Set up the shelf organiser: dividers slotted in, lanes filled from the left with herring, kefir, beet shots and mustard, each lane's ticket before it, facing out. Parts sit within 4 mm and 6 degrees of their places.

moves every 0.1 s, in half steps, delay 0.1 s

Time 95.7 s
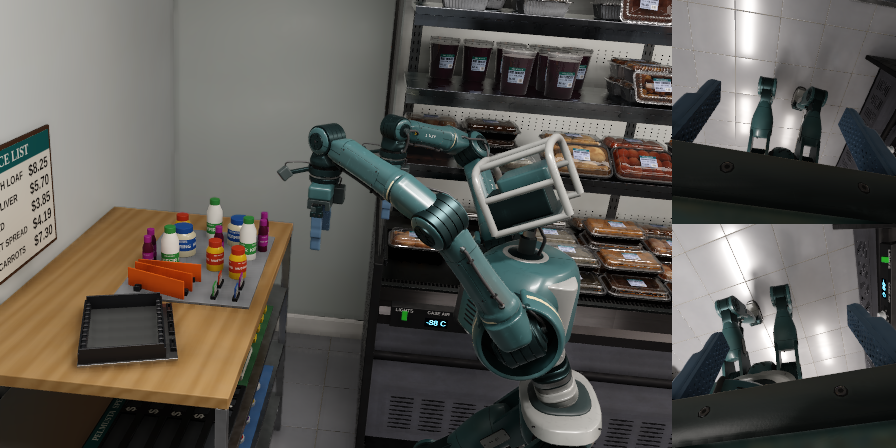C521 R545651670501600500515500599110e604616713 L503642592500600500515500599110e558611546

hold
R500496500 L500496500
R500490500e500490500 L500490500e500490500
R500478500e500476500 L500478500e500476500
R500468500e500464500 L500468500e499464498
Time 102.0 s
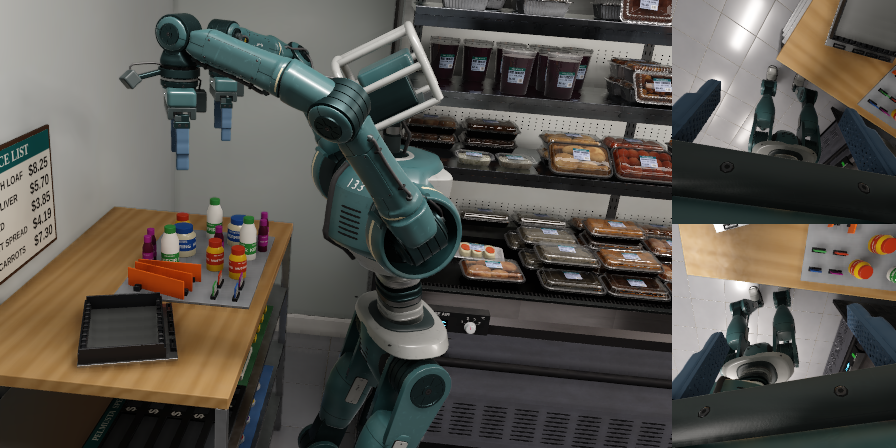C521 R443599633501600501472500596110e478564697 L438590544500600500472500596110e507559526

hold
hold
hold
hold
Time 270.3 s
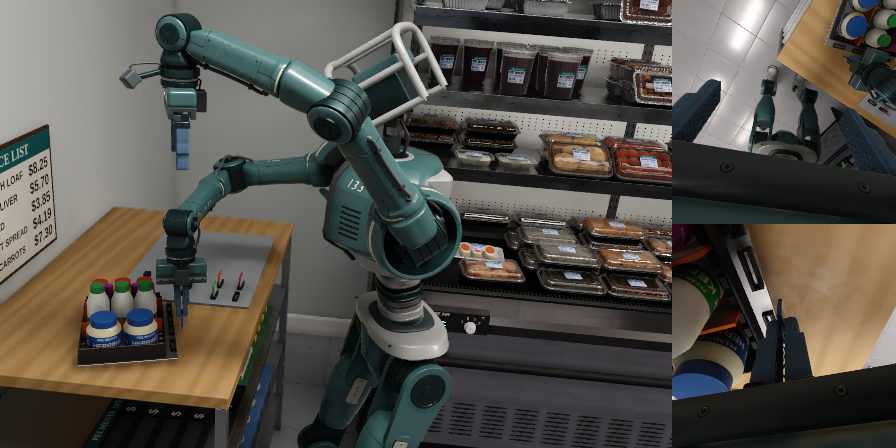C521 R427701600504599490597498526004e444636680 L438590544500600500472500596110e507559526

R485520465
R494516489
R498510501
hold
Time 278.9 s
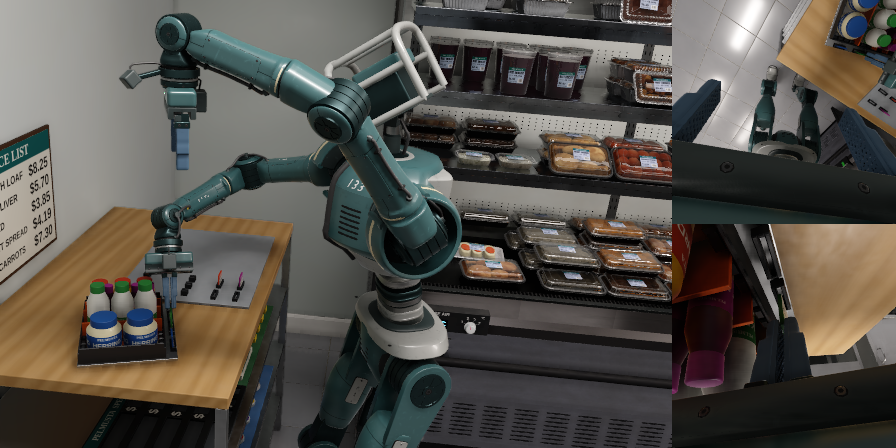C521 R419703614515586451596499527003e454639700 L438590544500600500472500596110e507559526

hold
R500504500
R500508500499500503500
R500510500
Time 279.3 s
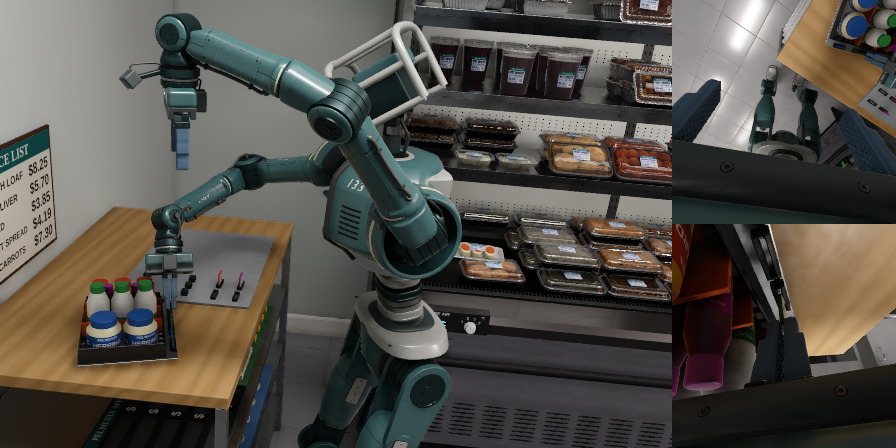C521 R419704614515586451596499527003e454640700 L438590544500600500472500596110e507559526

R501508502
R501506502
R499506503503500501500
R500506500510500503500
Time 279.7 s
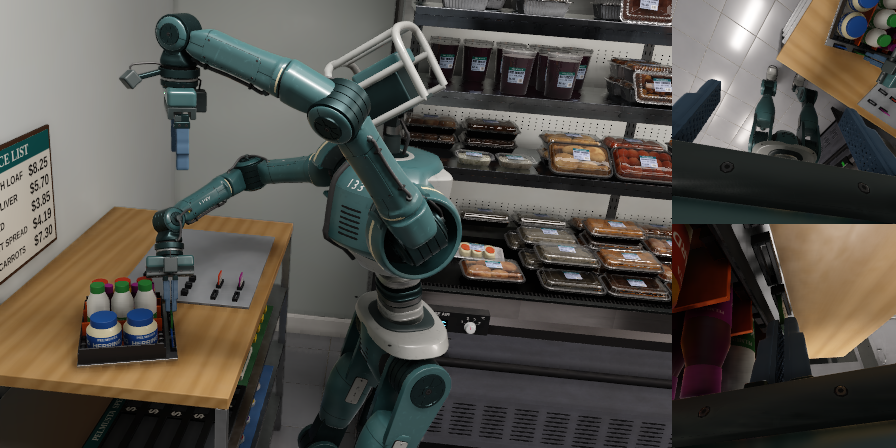C521 R419705614514586451596500527003e454640701 L438590544500600500472500596110e507559526

R500506496516500503500
R502508493516500503500
R500512496512500504500
hold
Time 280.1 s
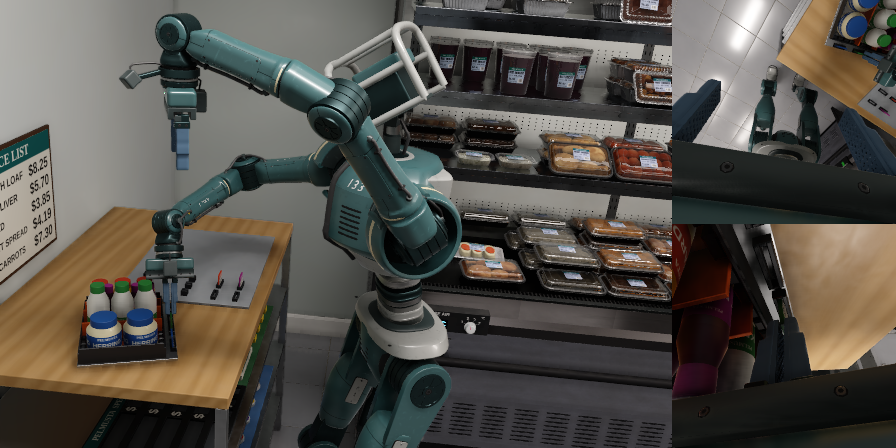C521 R419707613512590459596500527003e452639698 L438590544500600500472500596110e507559526

hold
hold
hold
R500502500500500500511
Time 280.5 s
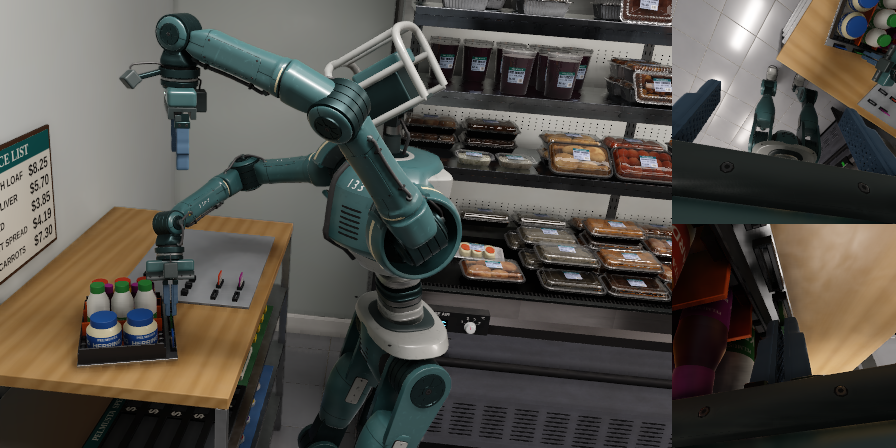C521 R419707613511591460596500527004e452639697 L438590544500600500472500596110e507559526

hold
hold
hold
hold
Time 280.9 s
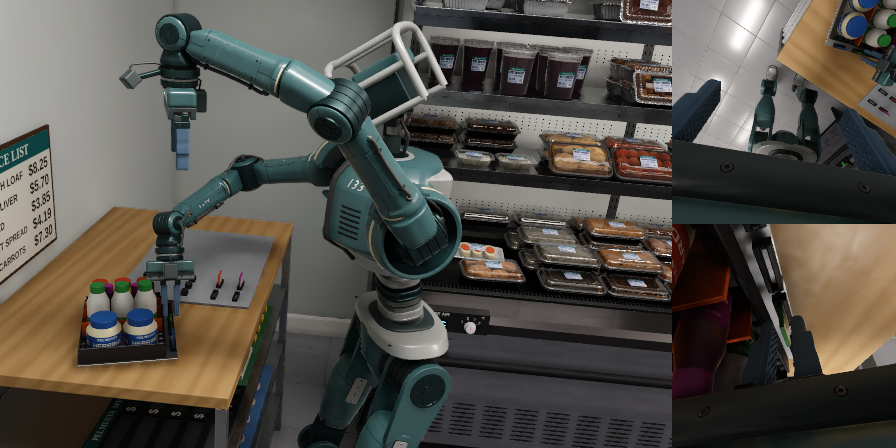C521 R419708613511591460596500527015e452639697 L438590544500600500472500596110e507559526

hold
hold
hold
hold
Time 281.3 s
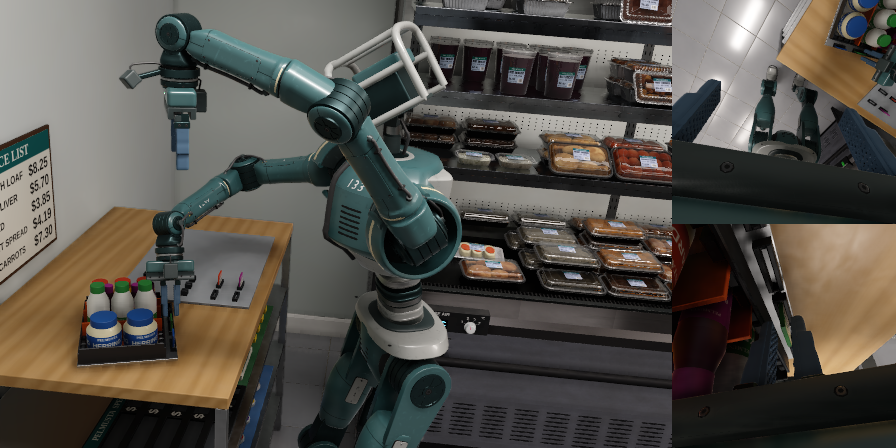C521 R419708613511591460596500527015e452639697 L438590544500600500472500596110e507559526

hold
hold
hold
hold
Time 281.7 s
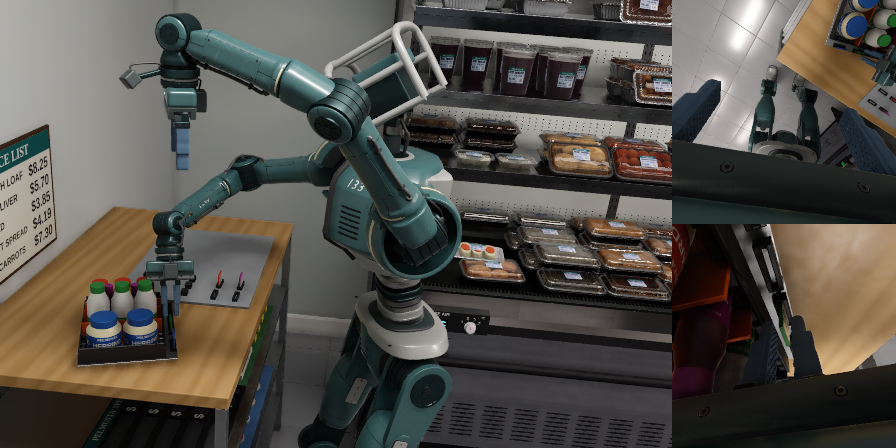C521 R419708613511591460596500527015e452639697 L438590544500600500472500596110e507559526

hold
hold
R504476505
R508454514502502499506
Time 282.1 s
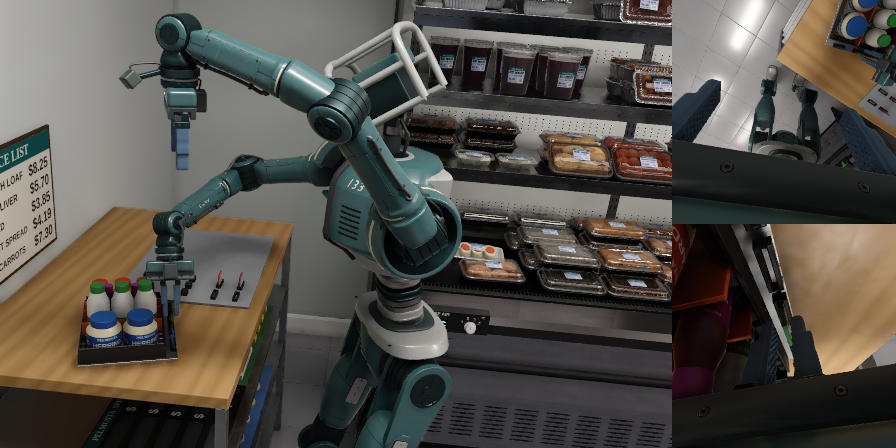C521 R419708614511591461596500527015e452639697 L438590544500600500472500596110e507559526

R518452536
R530470557504504500500
R539484575509508501500e542472565
R545492586513512500500e549470567
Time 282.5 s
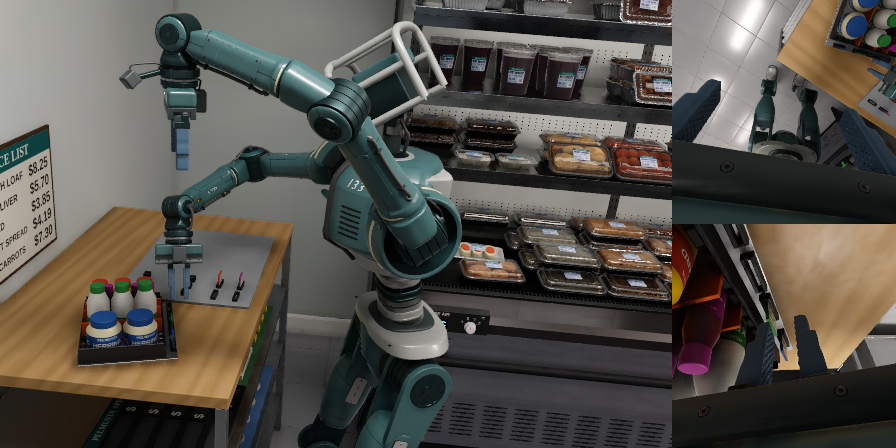C521 R423699622510592462597500525021e455635704 L438590544500600500472500596110e507559526

R550498592517516500500
R550500592520516501500
R550500594520518501500
R548500593520518501500
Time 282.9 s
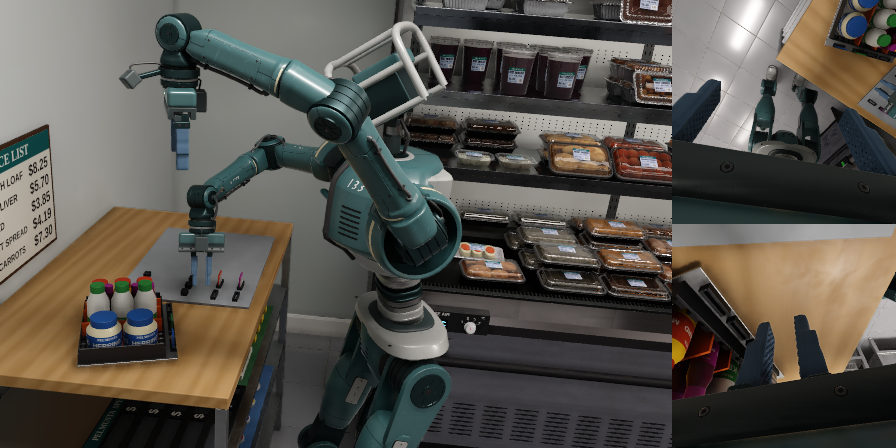C521 R434698641505596473599499514021e466629718 L438590544500600500472500596110e507559526

R548500593519518499500
R548500593519516499500
R548500593517514500500
R546500587513512501500
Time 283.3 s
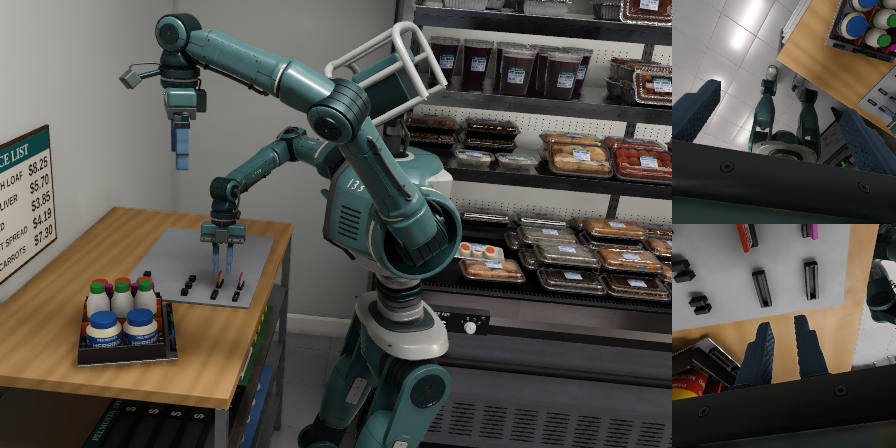C521 R444698661502599485600498501021e481625728 L438590544500600500472500596110e507559526

R541500574508508499500
R530500557504504499500
R516500532
R506500511502500499500
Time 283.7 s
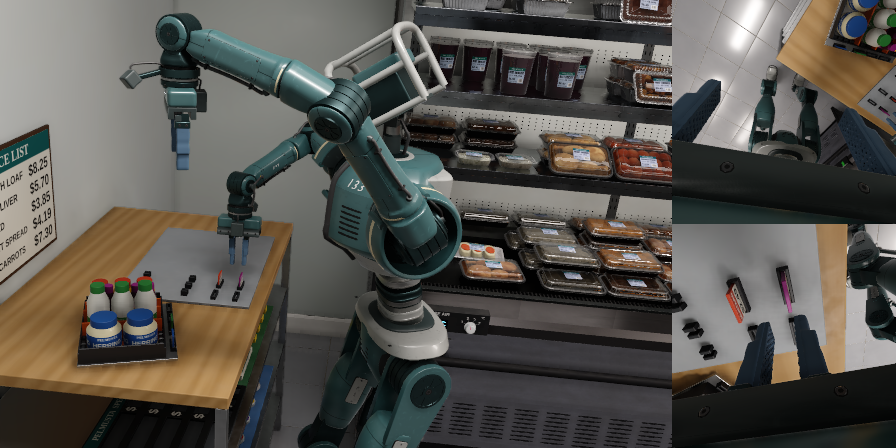C521 R451698675501600490600498496021e496620734 L438590544500600500472500596110e507559526

hold
hold
hold
hold
R504524505
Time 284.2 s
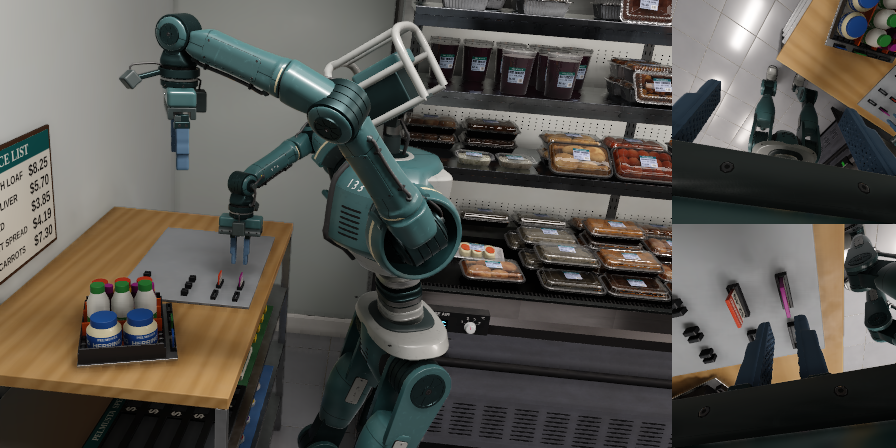C521 R452698675501600491600498496021e497620735 L438590544500600500472500596110e507559526

R506546511
R505554509500502500500
R503546503500502500480
R503528501
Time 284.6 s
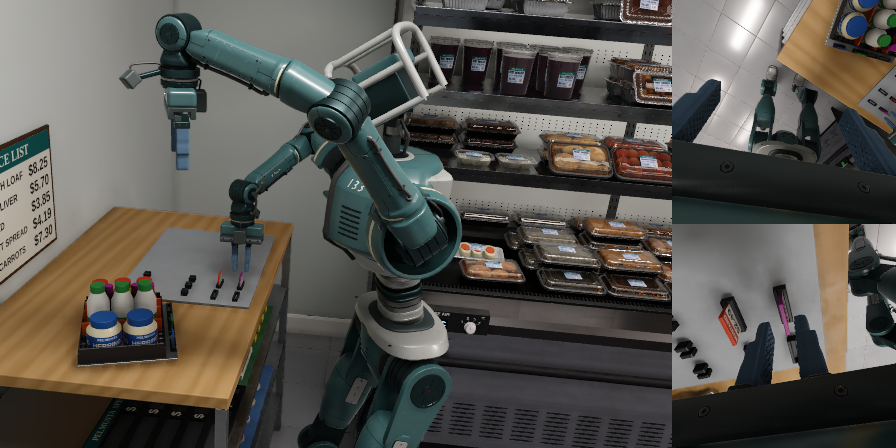C521 R453706677501600491600498495019e495621734 L438590544500600500472500596110e507559526

R500512500
hold
hold
hold
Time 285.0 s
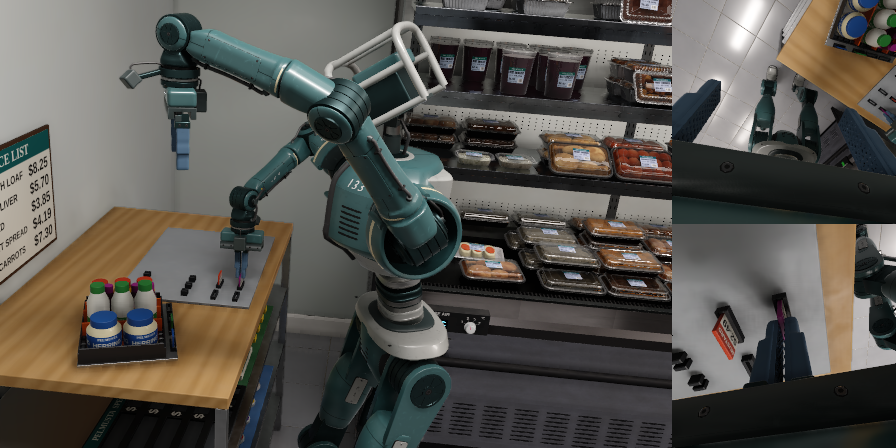C521 R453708677501600491600498495004e495621734 L438590544500600500472500596110e507559526

R499478496
R495456491
R482448475498498501500
R468458454498496501500
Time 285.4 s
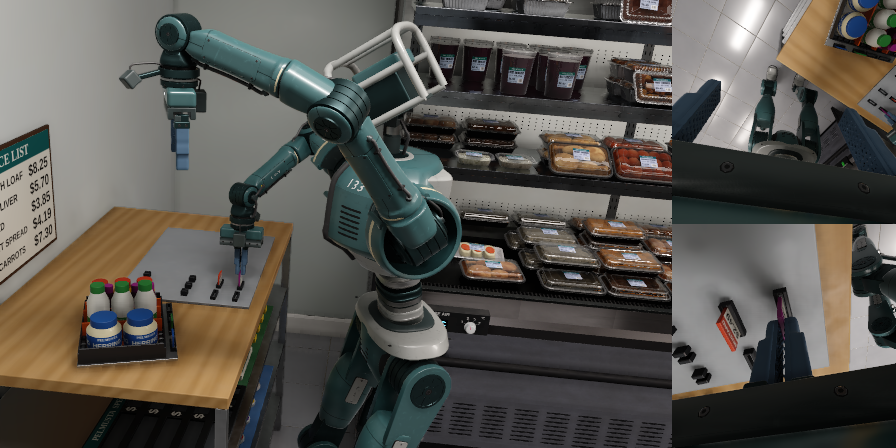C521 R452704676501600491600498495004e496620734 L438590544500600500472500596110e507559526

R451476431498490501500
R439490412496484500500
R434500403491480499500e399526446
R431502402491478499500
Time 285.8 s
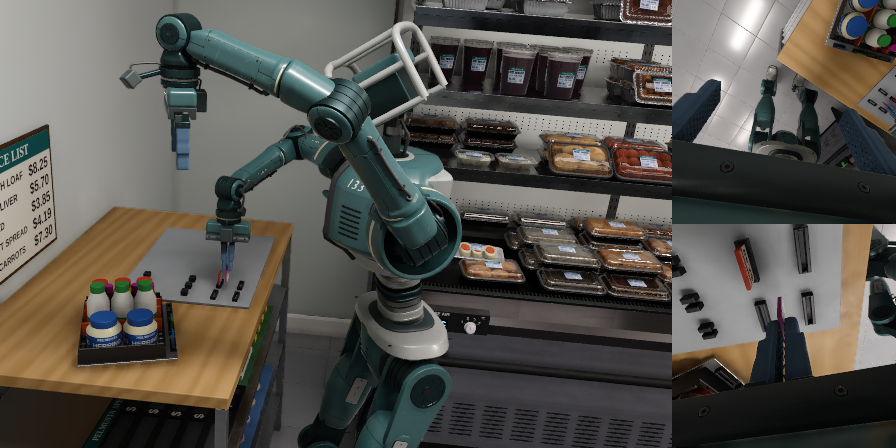C521 R443699663502599489600498502004e483625729 L438590544500600500472500596110e507559526

R432502404492478501500
R434502403492478501500
R434500403492480501500
R435500407492482501500
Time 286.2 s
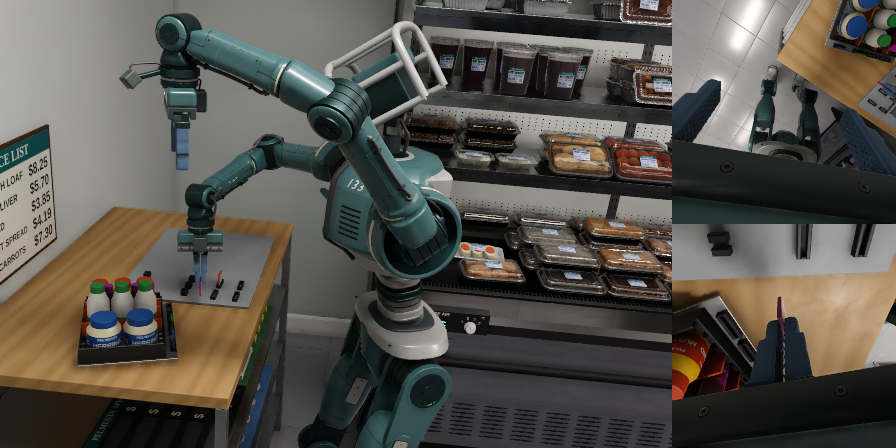C521 R429699643505599484598498518004e463630715 L438590544500600500472500596110e507559526

R444500419494488500500
R455504438498494501500
R474518465
R491530488
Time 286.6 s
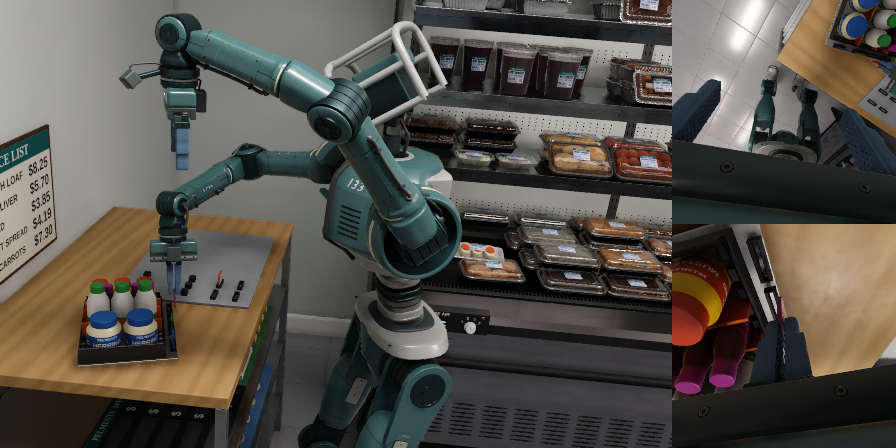C521 R417700626507598481596498527004e452633700 L438590544500600500472500596110e507559526

R501526502498500501500
R501510502
hold
hold
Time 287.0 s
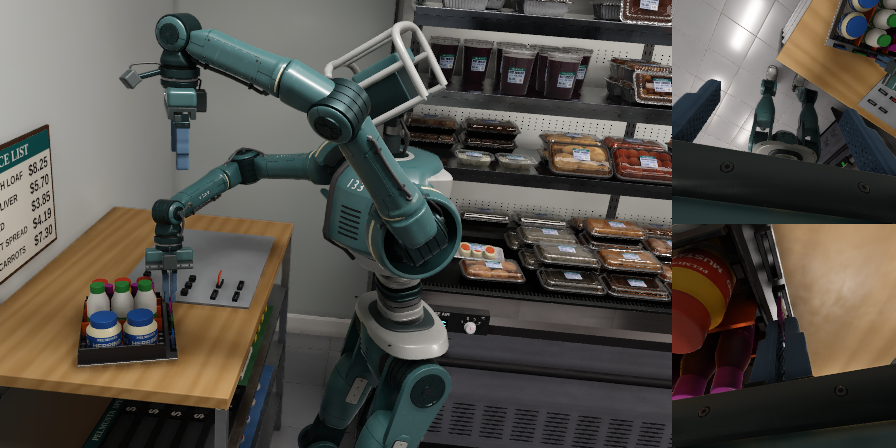C521 R416704625506598480596499527004e451635698 L438590544500600500472500596110e507559526

R501506497
R501510497501500502500
R501512497
R500508500
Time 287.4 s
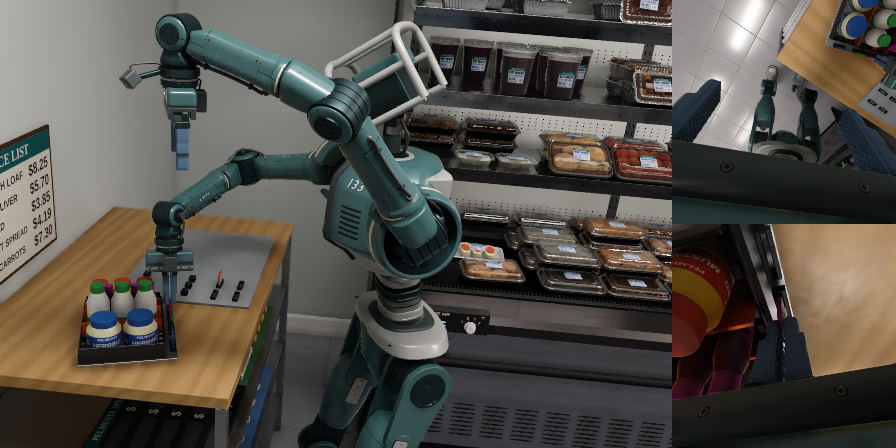C521 R416705624506598481596500527004e451636698 L438590544500600500472500596110e507559526

R501508502
R499506503503500501500
R500506500510500503500
R501506497515500505500e485490478
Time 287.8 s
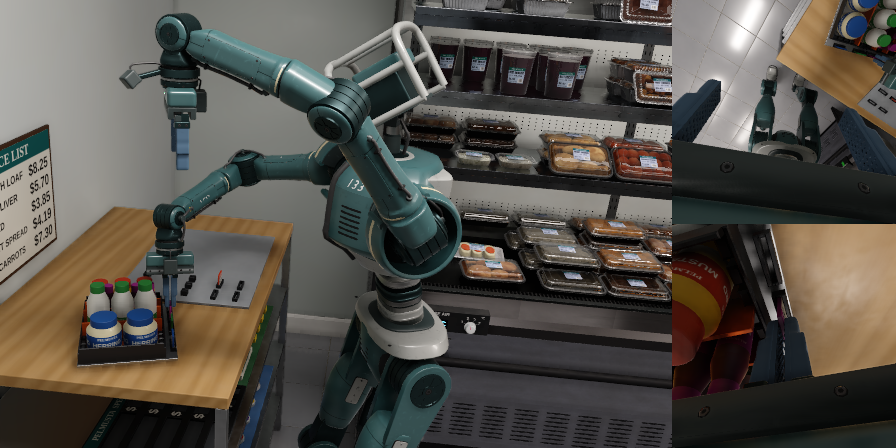C521 R416707624505598483596500527004e451636697 L438590544500600500472500596110e507559526

R500510496517500504500
R500512496512500504500
R501510497507500502500
hold
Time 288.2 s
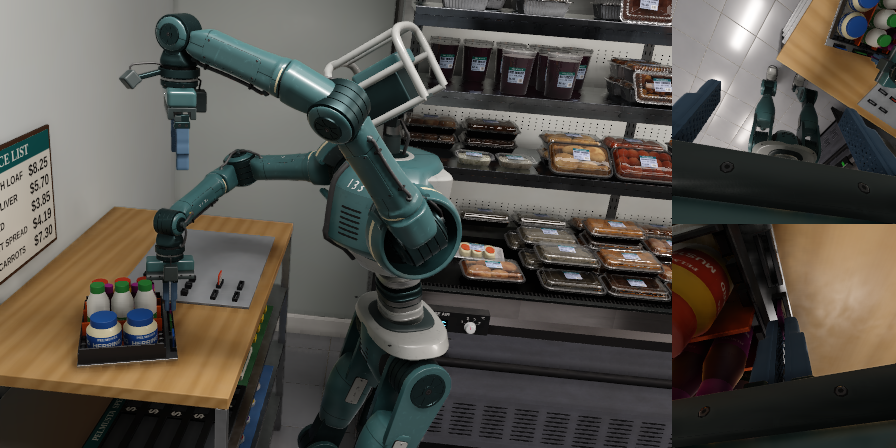C521 R416709624502600492596500527004e448635693 L438590544500600500472500596110e507559526

hold
hold
R500504500500500500510
hold
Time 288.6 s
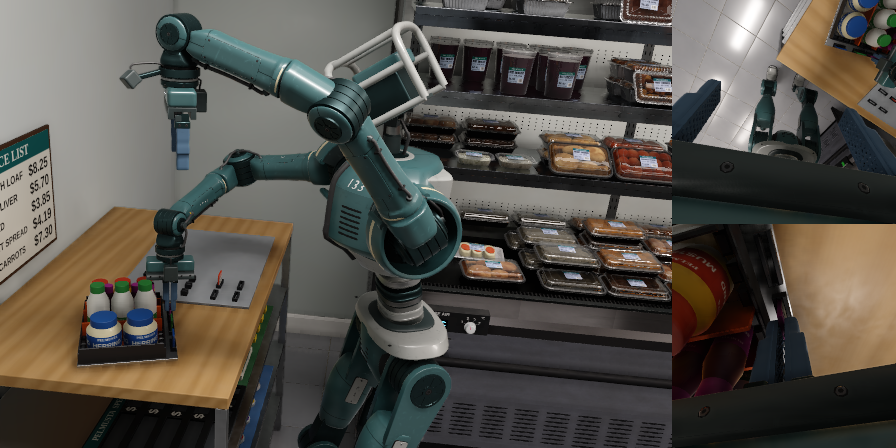C521 R416709624502600492596500527004e448635693 L438590544500600500472500596110e507559526

hold
hold
hold
hold
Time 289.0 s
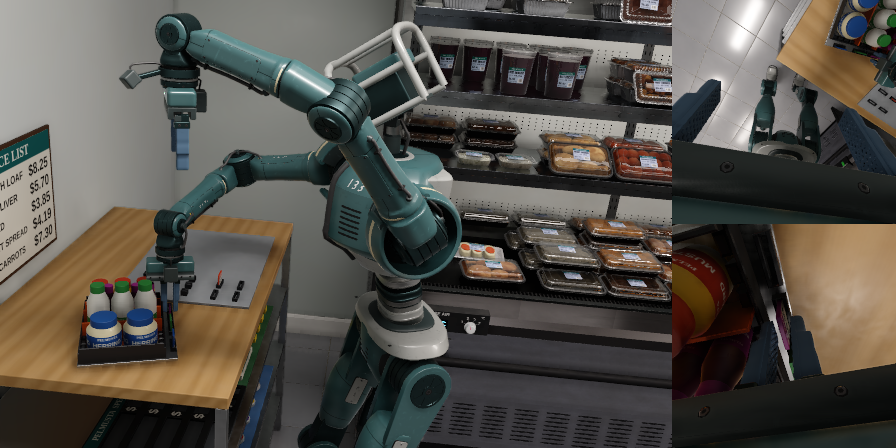C521 R416709624502600492596500527014e448635693 L438590544500600500472500596110e507559526

hold
hold
hold
hold
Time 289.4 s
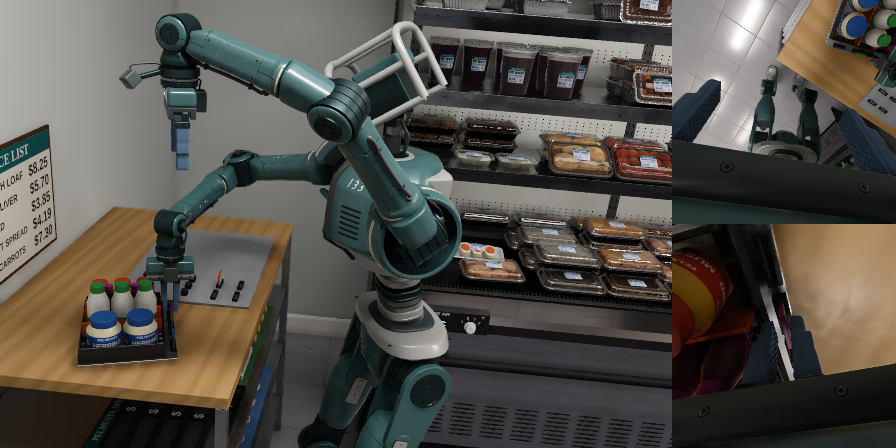C521 R416709624502600492596500527014e448635693 L438590544500600500472500596110e507559526

hold
hold
hold
hold
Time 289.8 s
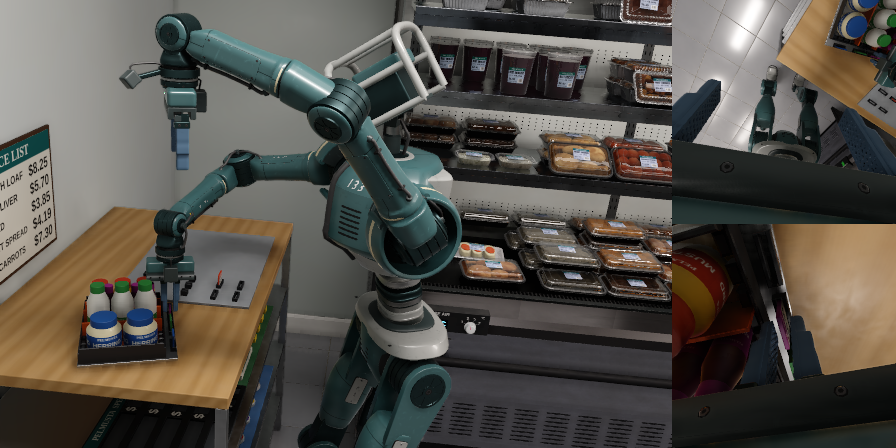C521 R416709624502600492596500527014e448635693 L438590544500600500472500596110e507559526

hold
hold
hold
hold
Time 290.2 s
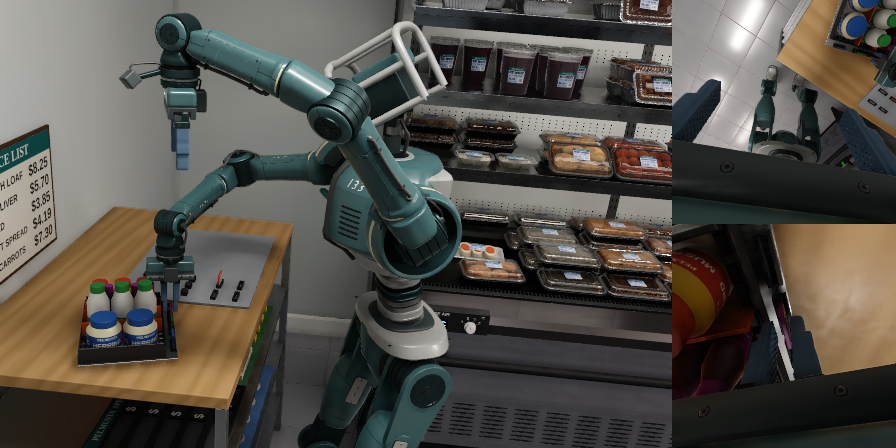C521 R416709624502600492596500527014e448635693 L438590544500600500472500596110e507559526

R502474506
R504450511500500500506
R511446528500502500500
R519460546502504499500
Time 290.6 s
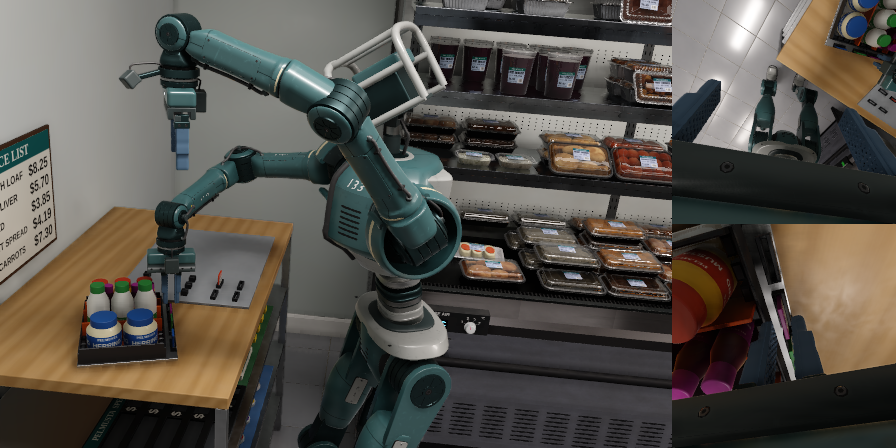C521 R417702626502600492596501527020e449632696 L438590544500600500472500596110e507559526

R529478570504510499500
R533490588504514499500
R537498599506520498500
R540500600506522500500
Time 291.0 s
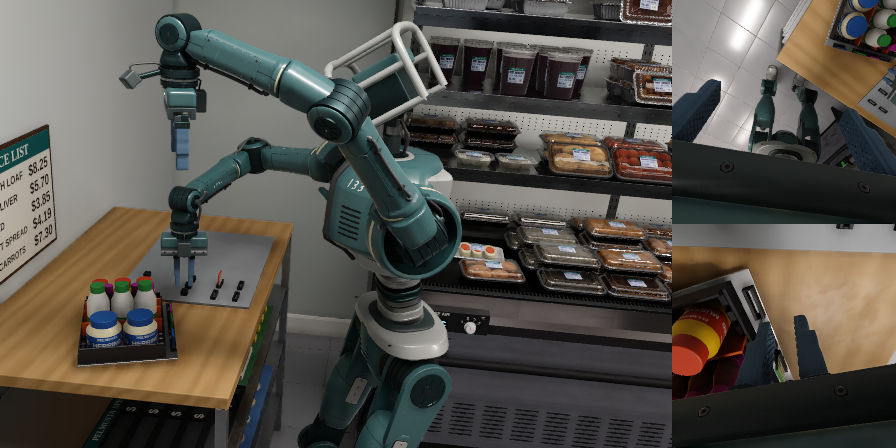C521 R423698640502600494598500520020e456630706 L438590544500600500472500596110e507559526

R539500598506522500500
R539500597508522499500
R538500595508522499500
R537502593506518500500
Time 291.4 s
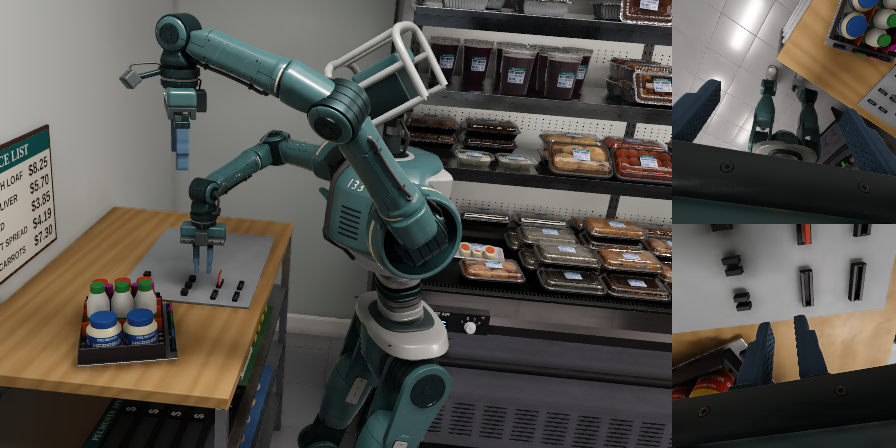C521 R431698661501600499600499503020e469627721 L438590544500600500472500596110e507559526

R532500580502512499500
R525500561502506499500
R513500534
hold
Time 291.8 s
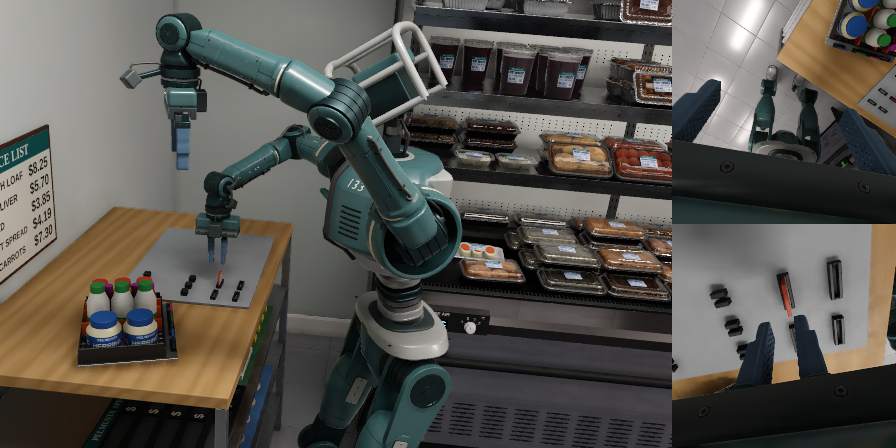C521 R437698676501600501600499495020e483624730 L438590544500600500472500596110e507559526

hold
hold
R504522505
R507546508
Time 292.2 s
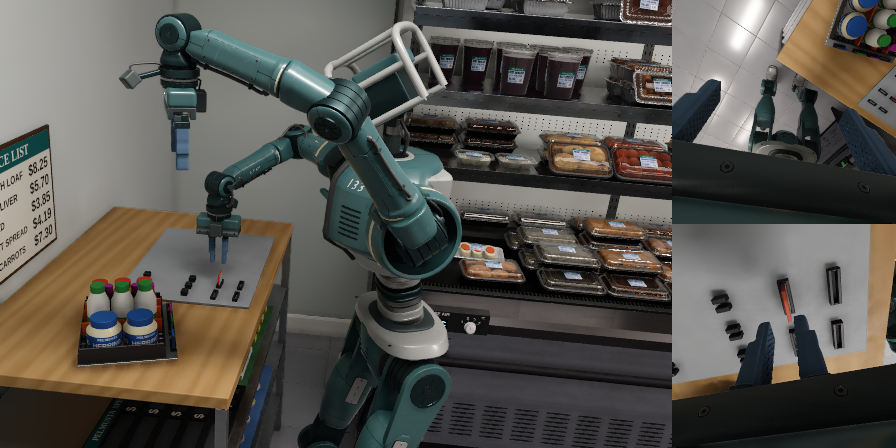C521 R437698676501600501600499496020e485623730 L438590544500600500472500596110e507559526

R507554506
R503546501500500500480
R500530500
R500514500
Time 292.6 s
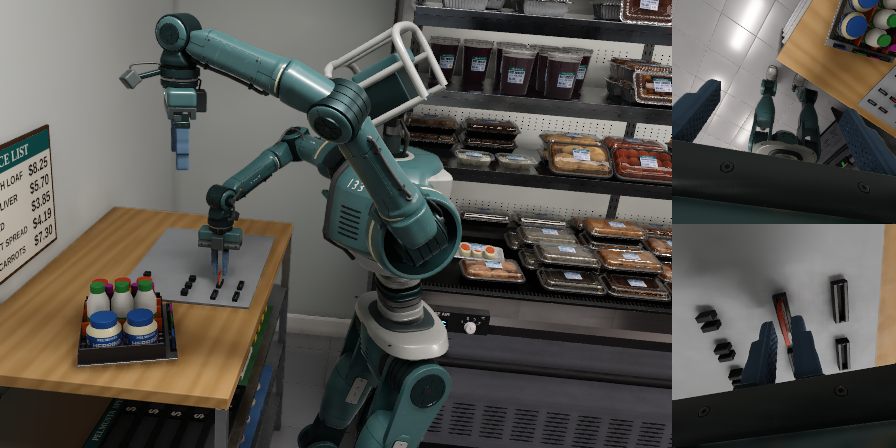C521 R438708677501600501600499496010e484625730 L438590544500600500472500596110e507559526

hold
hold
R500502500
hold
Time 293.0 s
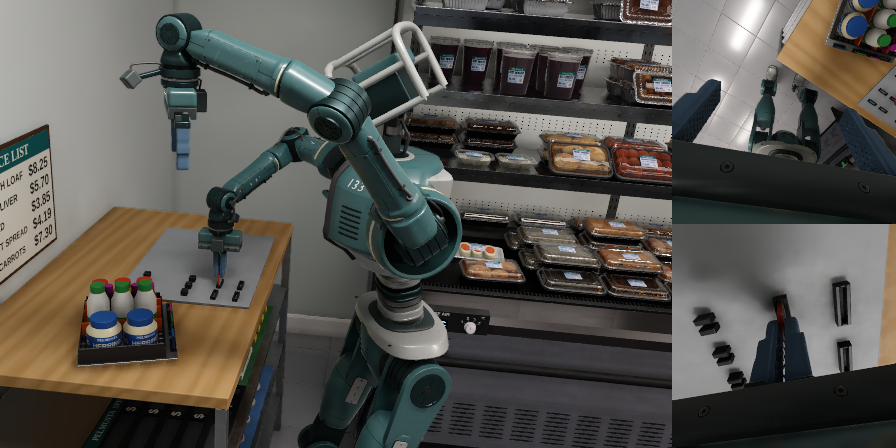C521 R438709677501600501600499496004e483625729 L438590544500600500472500596110e507559526

R500498500
R499478498
R495458493
R485452478500498500500
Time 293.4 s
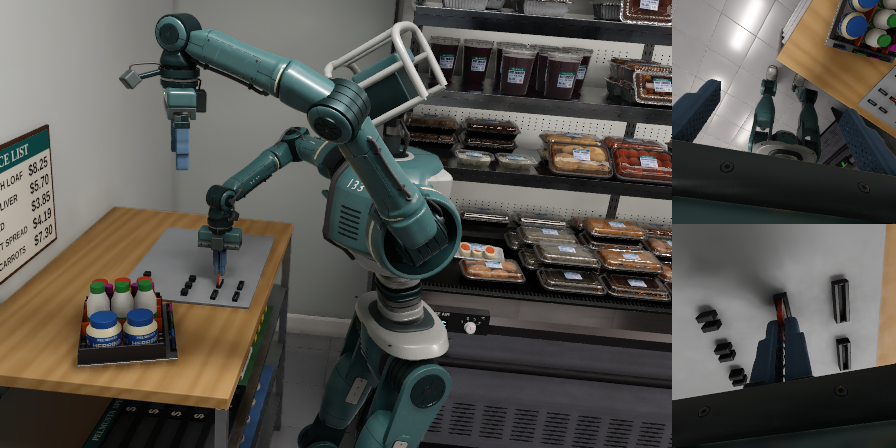C521 R438705677501600501600499496004e484625730 L438590544500600500472500596110e507559526

R474460459497494499500
R458480435496488500500e440506467
R447496415493480498500
R441506405491474499500
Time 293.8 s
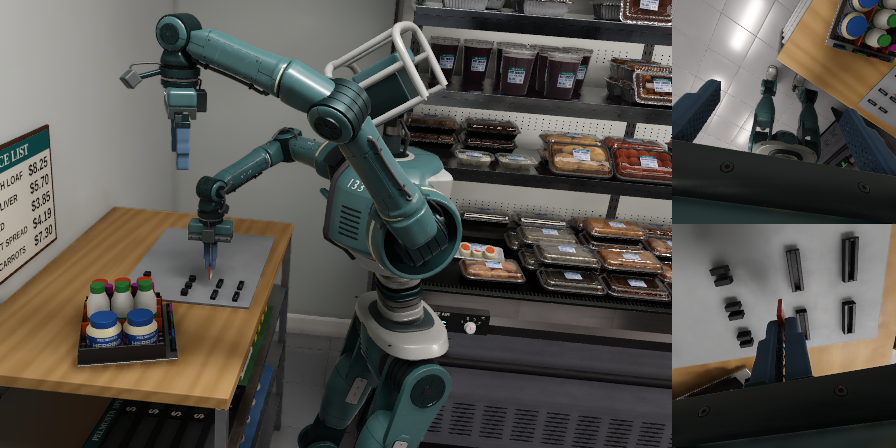C521 R431700667502600499600498502004e477625726 L438590544500600500472500596110e507559526

R443510404489472500500
R443510404489472500500
R445508410489476500500
R451506422494484500500
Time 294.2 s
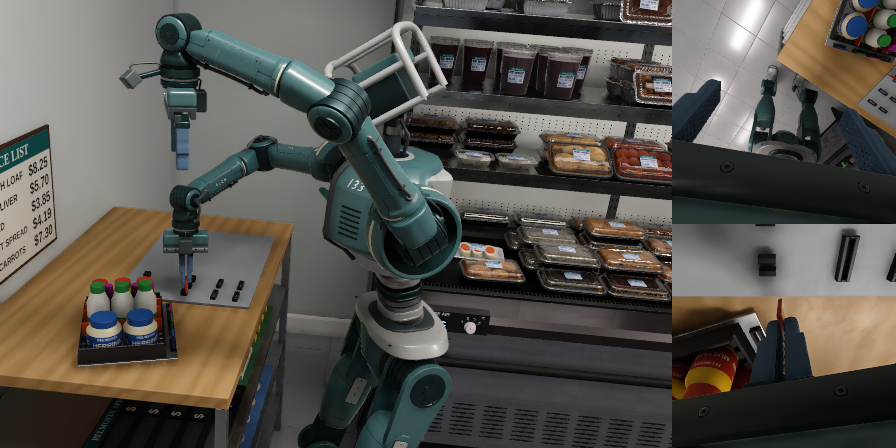C521 R419702647504600492598498521004e461629713 L438590544500600500472500596110e507559526

R460506440496492501500
R476508464498496501500
R491512488
R500510500
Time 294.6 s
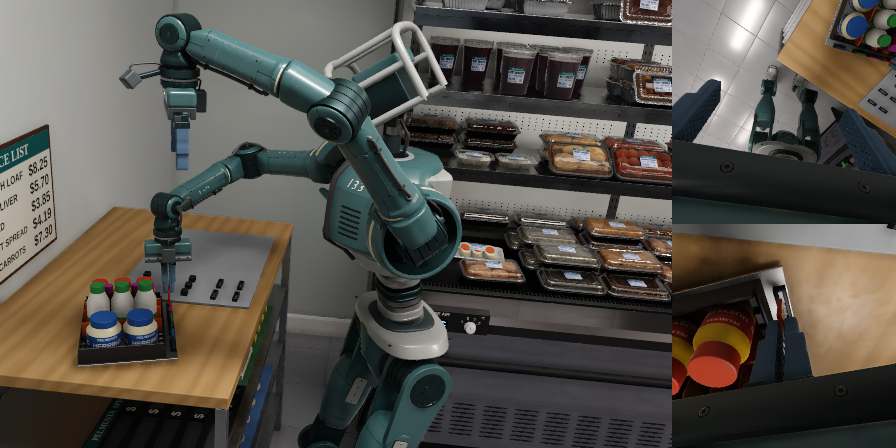C521 R412704637505599490596498527004e453632702 L438590544500600500472500596110e507559526

hold
hold
hold
R502504499499500503500
R502508499
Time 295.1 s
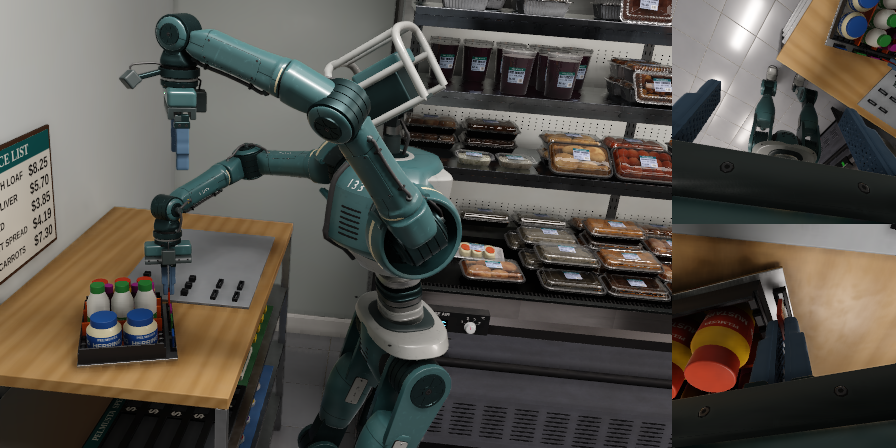C521 R412705637504599490596499527004e453633702 L438590544500600500472500596110e507559526

R503510501
R501510502501500502500
R499508503
R499506503503500501500
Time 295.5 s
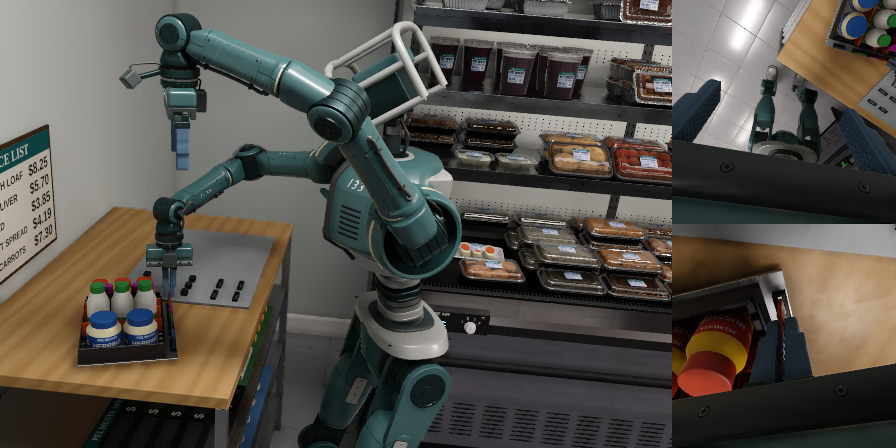C521 R413707637502599490596500527004e453633702 L438590544500600500472500596110e507559526

R498504501510500503500
R500506496515500505500
R500510496517500504500
R501514497511500502500e489498483
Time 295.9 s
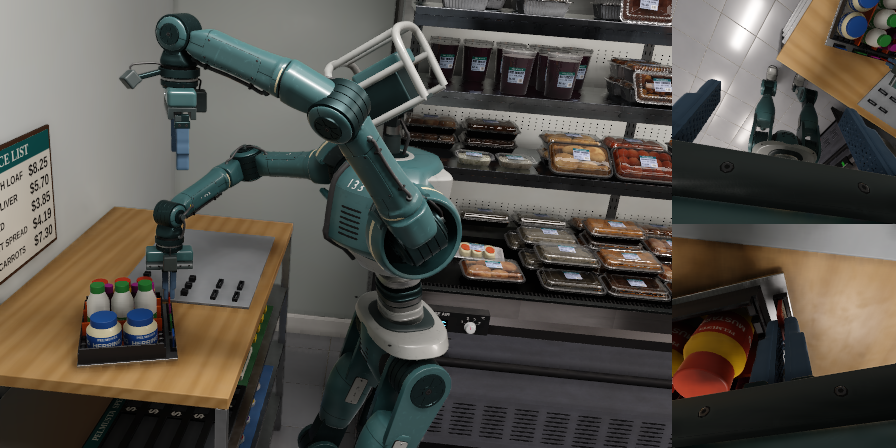C521 R413708637500600497596501527004e452633700 L438590544500600500472500596110e507559526

R499510498507500502500e491494486
Re496496495
hold
hold
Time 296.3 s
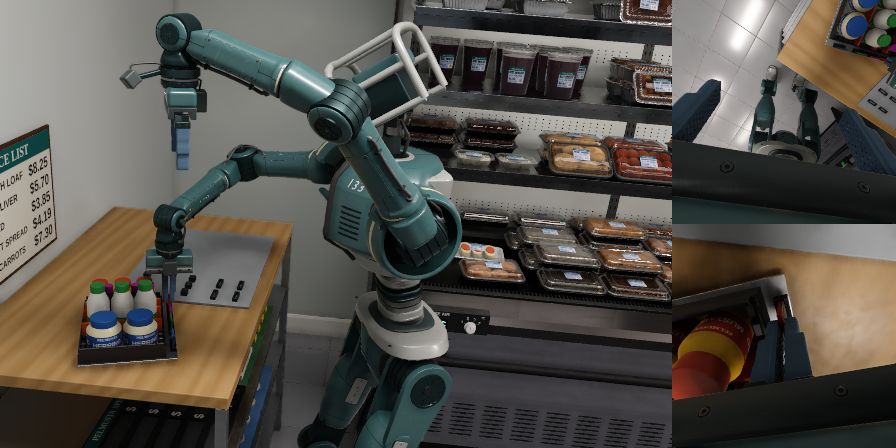C521 R413709636499600502596501528004e450633697 L438590544500600500472500596110e507559526

hold
R502502499500500500510
hold
hold
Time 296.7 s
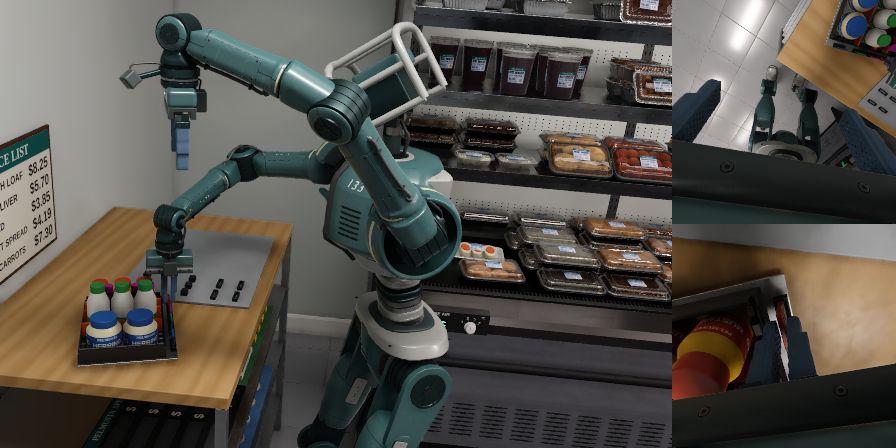C521 R413709636499600502596501528013e450633697 L438590544500600500472500596110e507559526

hold
R500500500
hold
hold
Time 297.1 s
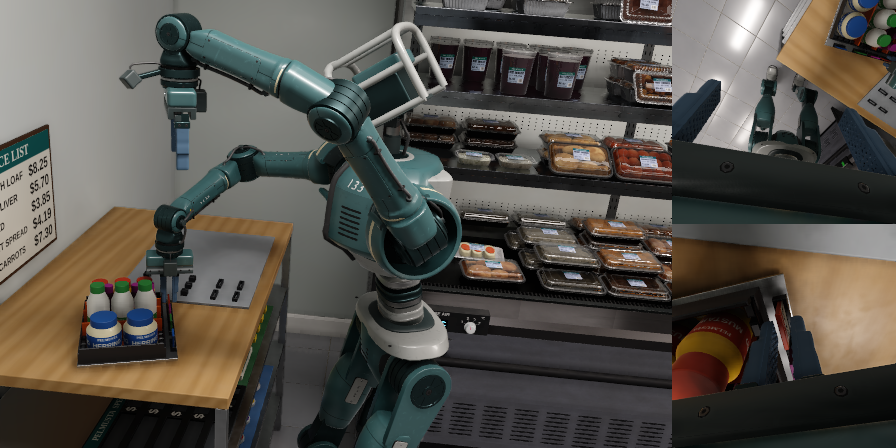C521 R413709636499600502596501528014e450633697 L438590544500600500472500596110e507559526

hold
hold
hold
hold
